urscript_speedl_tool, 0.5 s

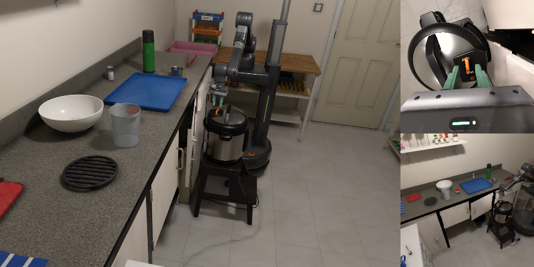R 155 774 1712, 0 100 0, -93 0 37, 34. Base. Camera 1640, 3 50 86, 100 -6 0

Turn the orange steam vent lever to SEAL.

speedl(in_tool([-0.001, 0.001, 0.067, 0.00, 0.00, -0.03]), a=5)
rq_move(176)
set_base([0.000, 0.000, 0.000])
